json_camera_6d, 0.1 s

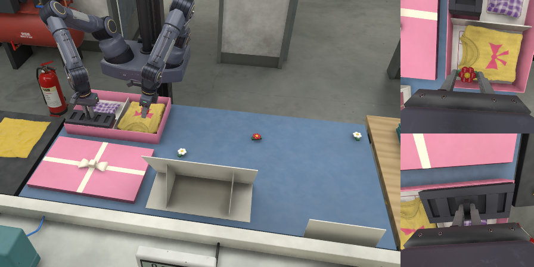R -531 -91 1720, 0 73 69, -99 -11 12, 13. L -255 -103 1673, -22 69 69, 16 -68 72, 49. Base. Camera 1213, 0 -73 -69
{"right": {"position": [-0.531, -0.091, 1.720], "rotation": [-0.160, 0.678, -0.717, -0.987, -0.110, 0.116], "gripper": 0.013}, "left": {"position": [-0.255, -0.103, 1.673], "rotation": [-0.962, -0.269, -0.037, 0.161, -0.675, 0.720], "gripper": 0.049}, "base": [0.000, 0.000, 0.000]}

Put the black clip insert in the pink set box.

{"right": {"position": [-0.531, -0.088, 1.723], "rotation": [-0.160, 0.678, -0.717, -0.987, -0.110, 0.116], "gripper": 0.010}, "left": {"position": [-0.255, -0.103, 1.673], "rotation": [-0.962, -0.269, -0.037, 0.161, -0.675, 0.720], "gripper": 0.045}, "base": [0.000, 0.000, 0.000]}
